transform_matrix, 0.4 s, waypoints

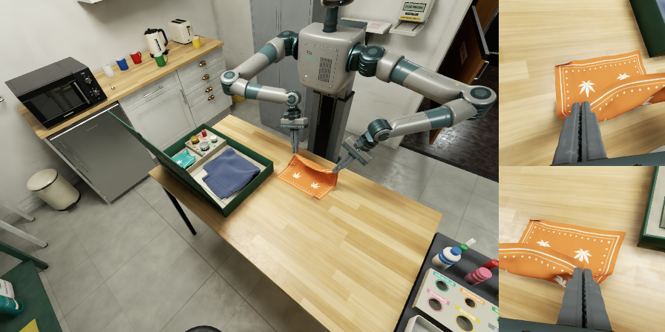R 500 122 125, 34 32 -88, 12 -95 -30, 2. L 499 344 124, 33 -38 -87, -13 -93 36, 2. Base. Camera 1238 583 978, -45 -50 -74, -66 74 -11
right matrix: 0.934 0.115 0.339 0.500 0.001 -0.947 0.320 0.122 0.358 -0.299 -0.885 0.125; gripper: 0.002
left matrix: 0.936 -0.129 0.329 0.499 0.006 -0.926 -0.378 0.344 0.353 0.356 -0.865 0.124; gripper: 0.002
base: 0.000 0.000 0.000

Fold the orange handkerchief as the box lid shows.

right matrix: 0.965 0.061 0.255 0.535 0.002 -0.974 0.226 0.116 0.263 -0.218 -0.940 0.115; gripper: 0.000
left matrix: 0.964 -0.095 0.246 0.535 0.004 -0.928 -0.372 0.336 0.264 0.360 -0.895 0.114; gripper: 0.000
